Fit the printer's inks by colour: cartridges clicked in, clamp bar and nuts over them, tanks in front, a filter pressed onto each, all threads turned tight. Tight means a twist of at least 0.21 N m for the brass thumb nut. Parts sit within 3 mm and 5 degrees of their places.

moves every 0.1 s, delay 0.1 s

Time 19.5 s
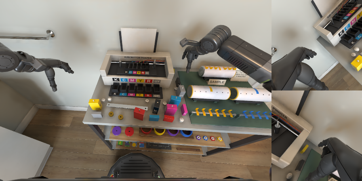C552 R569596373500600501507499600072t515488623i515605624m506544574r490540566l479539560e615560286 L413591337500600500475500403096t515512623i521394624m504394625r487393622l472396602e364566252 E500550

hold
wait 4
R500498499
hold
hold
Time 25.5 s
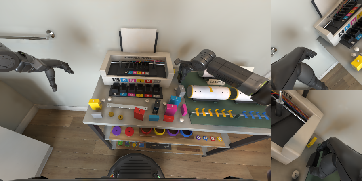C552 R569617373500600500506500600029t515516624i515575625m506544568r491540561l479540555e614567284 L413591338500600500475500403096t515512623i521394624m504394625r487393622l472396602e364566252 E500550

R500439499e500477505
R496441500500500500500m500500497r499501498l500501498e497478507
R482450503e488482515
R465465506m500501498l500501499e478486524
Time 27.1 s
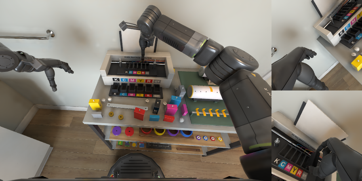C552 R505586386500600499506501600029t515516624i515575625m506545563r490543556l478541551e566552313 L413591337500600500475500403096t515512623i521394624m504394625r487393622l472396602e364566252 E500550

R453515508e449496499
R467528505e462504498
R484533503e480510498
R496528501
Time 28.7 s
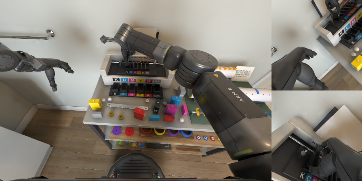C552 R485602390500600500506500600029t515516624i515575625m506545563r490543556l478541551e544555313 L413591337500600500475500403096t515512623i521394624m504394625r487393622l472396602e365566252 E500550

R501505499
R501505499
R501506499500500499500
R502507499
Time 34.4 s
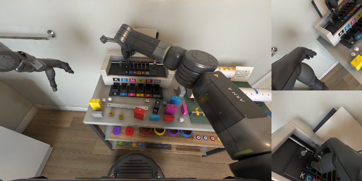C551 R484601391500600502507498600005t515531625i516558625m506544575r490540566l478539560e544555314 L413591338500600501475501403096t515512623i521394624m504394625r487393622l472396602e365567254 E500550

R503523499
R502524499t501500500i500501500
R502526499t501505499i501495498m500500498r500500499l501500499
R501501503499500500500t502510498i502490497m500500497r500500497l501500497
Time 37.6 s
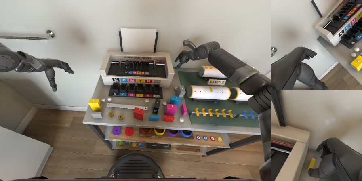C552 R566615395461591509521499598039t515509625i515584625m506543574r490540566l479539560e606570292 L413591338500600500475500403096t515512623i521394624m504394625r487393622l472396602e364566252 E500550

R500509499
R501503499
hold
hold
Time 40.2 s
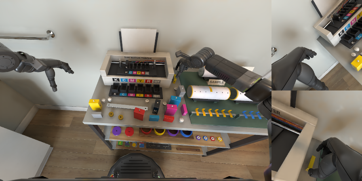C552 R565620382480598503519501598039t515509625i515584625m506543574r490540566l479539560e611570287 L413591338500600500475500403096t515512623i521394624m504394625r487393622l472396602e364566252 E500550

R501522498
R500518498e499505500
R500514499
R501507499
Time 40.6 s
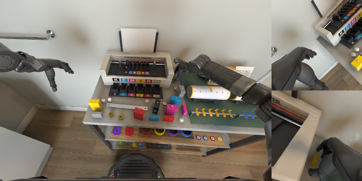C552 R565628381480598504518500598039t515509625i515584625m506543574r490540566l479539560e610573286 L413591337500600500475500403096t515512623i521394624m504394625r487393622l472396602e364566252 E500550

hold
R501499499
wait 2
Rt500506500i500495500
hold
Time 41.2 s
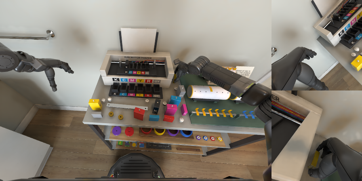C552 R566630381480598504518500598039t515509625i515584625m506543574r490540566l479539560e610573286 L413591337500600500475500403096t515512623i521394624m504394625r487393622l472396602e364566252 E500550

Ri500495500
R500499499t500504500i500495500
Rt500503500i500495500
Rt500499500i500499500
Rt501505499i501494499m500500499l500500499
Rt501512498i501488498m500500497r500500497l500500497
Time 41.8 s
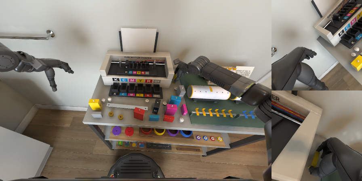C552 R565630381480598504518500598031t515515625i515577625m506543574r490540566l479539560e610573287 L413591337500600500475500403096t515512623i521394624m504394625r487393622l472396602e364566252 E500550

Rt501518497i502483497
Rm500500497l501500497
R501494499t501518497i502482497m500500497r500500497l501501498
R501484499m500500497l501501498
R500469500m500500497r500500497l500500498
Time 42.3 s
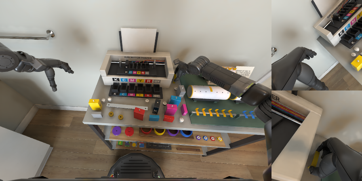C552 R565629381480598504518500598029t515516624i515576625m506543570r490540563l479539556e610573286 L413591337500600500475500403096t515512623i521394624m504394625r487393622l472396602e364566252 E500550

R500456500m500500497r500500497l500500498
R500446499
R501442499m500500497r500501497l500501498
R495442500499498500500e500475506
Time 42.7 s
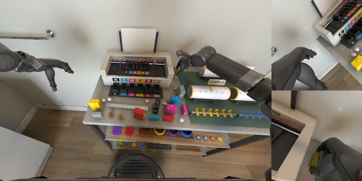C552 R565615381480598504518499598029t515516624i515575625m506543567r491540559l479540554e612568287 L413591337500600500475500403096t515512623i521394624m504394625r487393622l472396602e364566252 E500550

R486446501
R471456503500497500500m500501498r499501499l500501499
R456472505
R447482506500498500500
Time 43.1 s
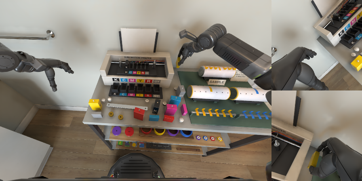C552 R560594382480598503516500599029t515516624i515575625m506544564r490541557l479541552e610560291 L413591338500600500475500403096t515512623i521394624m504394625r487393622l472396602e364566252 E500550

R444487506500498500500m500501499r500501499l500500499
R443488506500498500500e465491525
R444489506500498500500
R444488506500498500500
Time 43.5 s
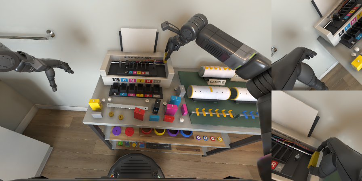C552 R539589385480598502513500599029t515516624i515575625m506545563r490542556l478542551e598557300 L413591337500600500475500403096t515512623i521394624m504394625r487393622l472396602e364566252 E500550

R444488505501498500500
R444491505501497500500
R446497505
R456511504500498500500e463501511
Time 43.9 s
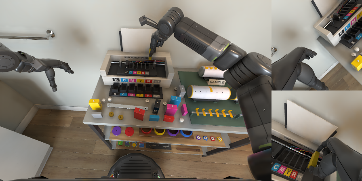C552 R517585387480598502510500600030t515516624i515575625m506545563r490543556l478541551e582554309 L413591337500600500475500403096t515512623i521394624m504394625r487393622l472396602e364566252 E500550

R474529502500498500500e480512504
R490539500500498501500e494518500
R499535500501498501500
R501522499
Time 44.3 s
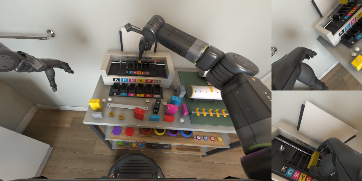C552 R504594389480598501507501600030t515516624i515575625m506545563r490543556l478541551e572558311 L413591337500600500475500403096t515512623i521394624m504394625r487393622l472396602e365566252 E500550

hold
hold
R501499499
L501499499
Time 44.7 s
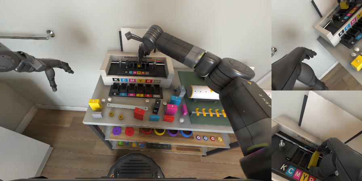C552 R504600389480598502506500600030t515516624i515575625m506545563r490543556l478541551e572561311 L413591337500600500475500403096t515512623i521394624m504394625r487393622l472396602e364566252 E500550

hold
hold
R502498499
R502498499
R502498499
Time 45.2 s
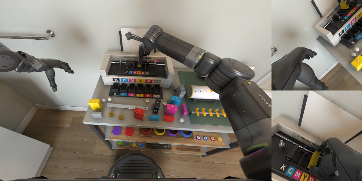C552 R504600389480598502506500600030t515516624i515575625m506545563r490543556l478541551e572561311 L413591337500600500475500403096t515512623i521394624m504394625r487393622l472396602e364566252 E500550

hold
hold
R501500499
R501502498500501500500
R501503497
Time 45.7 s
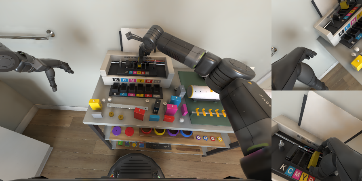C552 R504600389480598502506500600030t515516624i515575625m506545563r490543556l478541551e573561311 L413591337500600500475500403096t515512623i521394624m504394625r487393622l472396602e364566252 E500550

R501504497500501500500
R501504498
R501504499
R501504499
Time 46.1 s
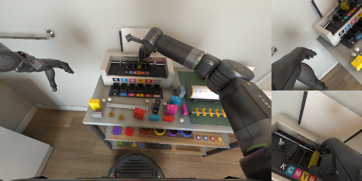C552 R504602388480598502507500600030t515516624i515575625m506545563r490543556l478541551e573562311 L413591337500600500475500403096t515512623i521394624m504394625r487393622l472396602e364566252 E500550

R501504499
R501505499
R501506499
R501507499
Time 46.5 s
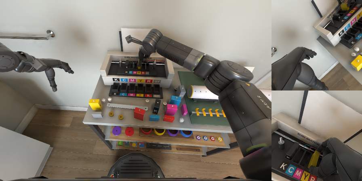C552 R504604389480598502507499600030t515516624i515575625m506545563r490543556l478541551e573563311 L413591337500600500475500403096t515512623i521394624m504394625r487393622l472396602e365566252 E500550

R501509499
R502509499
hold
hold
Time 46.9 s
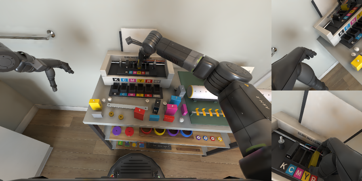C552 R504605389479598502507499600029t515516624i515575625m506545563r490543556l478541551e573564311 L413591338500600500475500403096t515512623i521394624m504394625r487393622l472396602e365566253 E500550

hold
R502504499t501509499i501491499
R502502499t500499500i500499500
R501501499500500499500i500501500
R501499499499500498500t500498500i500502500
R500494499499500496500i500502500
R500488499499500493500t500498500i500503500
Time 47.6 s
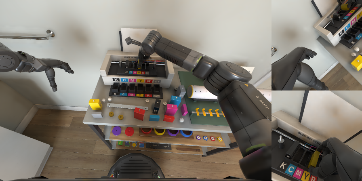C552 R504605388481598501507500600033t516514624i515578625m506545563r490543556l478541551e572564310 L413591337500600500475500403096t515512623i521394624m504394625r487393622l472396602e365566252 E500550

R499482498499500490500t500496500i500503500
R499479498499500488500t500497500i500503500m500500501
R498481498499500490500t500499500i500502500m500499505r500498503l500499501
R500486499499500492500m500499506r500498506l501498505
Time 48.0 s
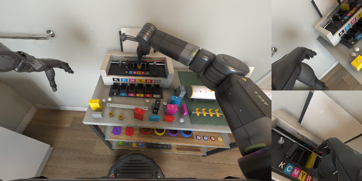C552 R504599388495600500507500600038t516510624i515581625m506545563r490543556l478541551e567558312 L413591337500600500475500403096t515512623i521394624m504394625r487393622l472396602e364566252 E500550

R501492499i500501500m500500506r500499505
R501496499500500498500m500500506r500500503
Rm500499505r500500502l500500505
Rm500499504r500500502
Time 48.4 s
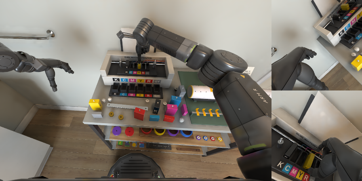C552 R504596388500600499507501600037t516511624i515582625m506544571r490541562l479539556e564555313 L413591337500600500475500403096t515512623i521394624m504394625r487393622l472396602e365566252 E500550

Rr500500502l500500503
R501499499t499506500i500494500r500500503
R501500499501500500500t499511500i500489500
R501501499t500512500i500488500
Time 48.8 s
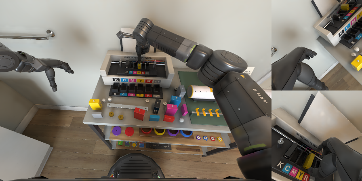C552 R504596388500600499507501600033t515513624i515579625m506543574r490541565l478539559e564555313 L413591337500600500474500403096t515512623i521394624m504394625r487393622l472396602e365566252 E500550

R501501499t500511500i500488500
R501501499t500510500i500488500
R501501499t500509500i500495500
R501501499t500503500i500494500
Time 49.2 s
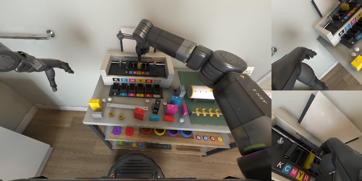C552 R504597388500600500507500600012t515527624i515564626m506543574r490541566l478539559e564556313 L413591337500600500475500403096t515512623i521394624m504394625r487393622l472396602e365566252 E500550

R501501499t500504500
R501501499t500503499i501495499
R501501499t501517495i503483494m500500498r500500498l501500499
R501501499t500502499i500498499m500500501r500500501l501500500
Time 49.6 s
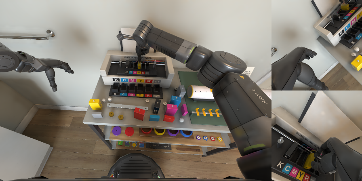C552 R504598388500600500507500600005t515532624i516559625m506544574r490541566l478539559e564556313 L413591337500600500475500403096t515512623i521394624m504394625r487393622l472396602e365566252 E500550

R501501499t501510497i501491497m500500499r500500499l500500499
R501501499t499494502i498509503m500500501r500500501l500500501
R501501499i499507502
R501501499e500497500
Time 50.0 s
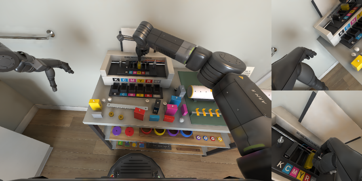C552 R504599388500600500507500600000t515538623i516555624m506544574r490541565l479539559e564557313 L413591337500600500475500403096t515512623i521394624m504394625r487393622l472396602e365566252 E500550

R501501499t500497501
R501501499
R501503499
R501504499
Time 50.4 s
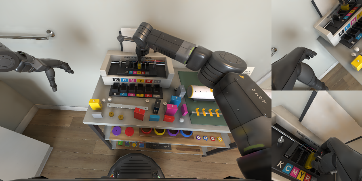C552 R504600388500600500507500600004t515533624i516560625m506544574r490541566l479539560e564556313 L413591337500600500475500403096t515512623i521394624m504394625r487393622l472396602e365566252 E500550

R501506499
R502508499
R502510499
R503512499t500501500
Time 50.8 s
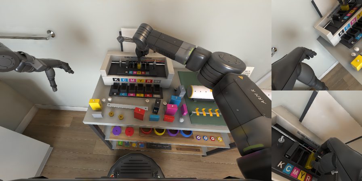C551 R504600389500600501507499600004t515532624i516560625m506544574r490541566l479539560e564557313 L413591338500600501475501403096t515512623i521394624m504394625r487393622l472396602e365567253 E500550

R503515499i499502501
R504517499
R504519499
R505521499
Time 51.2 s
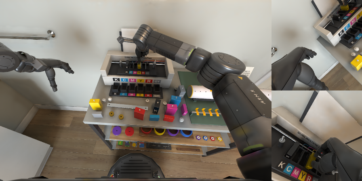C551 R504601389499600502507498600004t515533624i516560625m506544574r490541566l479539560e564557314 L413591338500600501475501403096t515512623i521394624m504394625r487393622l472396602e365567253 E500550

R505523500
R505525500
R501501502500500500500t501500501
R501501502t501500501 L501500502
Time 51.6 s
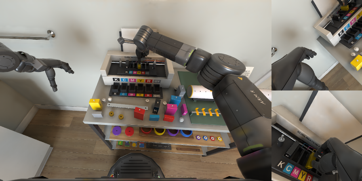C551 R504602389499600502507498600003t515534624i516560626m506544574r490541566l479539560e565558314 L413591338500600501475501403096t515512623i521394624m504394625r487393622l472396602e365567253 E500550

hold
hold
Ri500499499
Rt502503499i500498499
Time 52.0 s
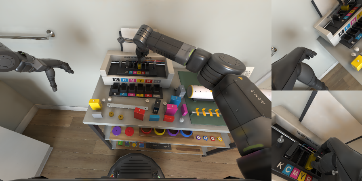C552 R504601389499600502507498600006t514532625i515561626m506544574r490541566l479539560e565558313 L413591338500600500475500403096t515512623i521394624m504394625r487393622l472396602e365567252 E500550

R501495499t502497499i500504499
R502485498t502490499i499511500
R510483489t500483499i499516500
R524493474500500500500t499482500i499518501
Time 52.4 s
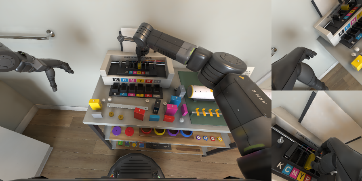C552 R504598388499600502507498600013t516527624i515567625m507544574r490541566l479539560e565557313 L413591337500600500475500403096t515512623i521394624m504394625r487393622l472396602e365566252 E500550

R536505461t499485500i500515500
R541511456i500509500e554507483
R541512456499499500500
R539513456
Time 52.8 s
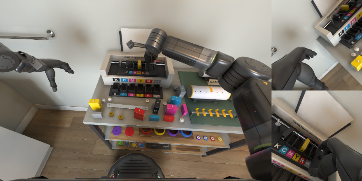C552 R517600374499600502507498600039t515510624i515584625m506544574r490541566l479539560e581559309 L413591337500600500475500403096t515512623i521394624m504394625r487393622l472396602e364567252 E500550

R538514456
R539513456
R540513457
R541513456e543501465
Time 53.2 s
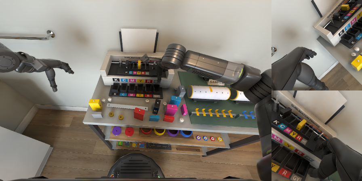C552 R532606358500600502506498600040t515509624i515584625m506544574r490541566l479539560e600562299 L413592338500600500475500403096t515512623i521394624m504394625r487393622l472396602e364566252 E500550

R540513456499499499500
R540513456
R539513457
R539513457499500500500
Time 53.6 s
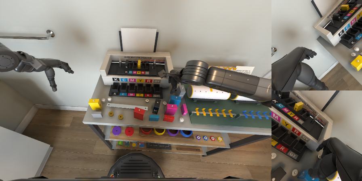C552 R547610341500600501505499600040t515509624i515584625m506544574r490541566l479539560e616562284 L413591337500600500475500403096t515512623i521394624m504394625r487393622l472396602e364566252 E500550

R538512458
R537512460
R530512468499499500500
R519514478
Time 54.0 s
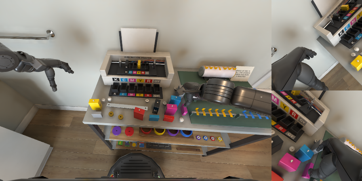C552 R561615325500600501505499600040t515509624i515584625m506544574r490541566l479539560e628561264 L413591338500600500475500403096t515512623i521394624m504394625r487393622l472396602e364566252 E500550

R509511489
hold
hold
hold
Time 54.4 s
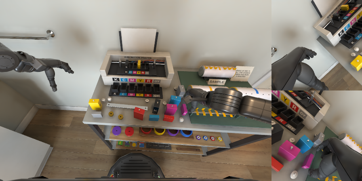C552 R565619321500600500504500600040t515509624i515584625m506544574r490541566l479539560e632559255 L413591338500600500475500403096t515512623i521394624m504394625r487393622l472396602e364566253 E500550

hold
R500500500
hold
R500505501
R500512501499501500500
R500518501
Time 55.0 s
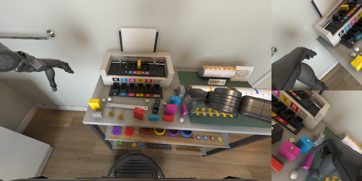C552 R565620321500600500504500600040t515509624i515584625m506544574r490541566l479539560e631560256 L413591338500600501475500403096t515512623i521394624m504394625r487393622l472396602e364566253 E500550

R500521501
R500520501
R500516500
R500510500
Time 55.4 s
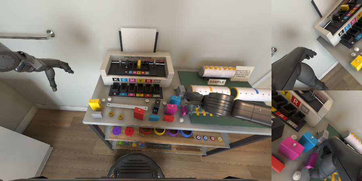C552 R565627321500600499505501600040t515509624i515584625m506544574r490541566l479539560e631563257 L413591338500600501475500403096t515512623i521394624m504394625r487393622l472396602e364566252 E500550

hold
R500501500
hold
hold
hold
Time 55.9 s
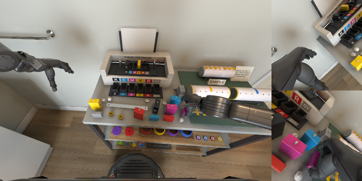C552 R565630321500600499505501600040t515509624i515584625m506544574r490541566l479539560e630564258 L413591338500600501475500403096t515512623i521394624m504394625r487393622l472396602e364566253 E500550

Re500497501
hold
R499500501
R499500501
hold
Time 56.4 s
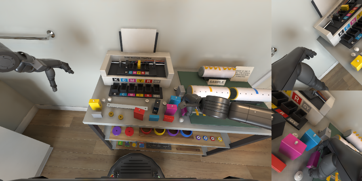C551 R564630321500600499505501600040t515509624i515584625m506544574r490541566l479539560e630563258 L413591338500600501475500403096t515512623i521394624m504394625r487393622l472396602e364566253 E500550

hold
R501498500
R502498499501500500500
R502498499
hold
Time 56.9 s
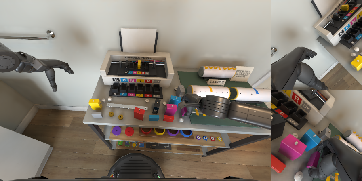C552 R565630321500600500505500600040t515509624i515584625m506544574r490541566l479539560e630563258 L413591338500600500475500403096t515512623i521394624m504394625r487393622l472396602e364566252 E500550

hold
hold
Rt500507500i500495500
hold
Ri500495500
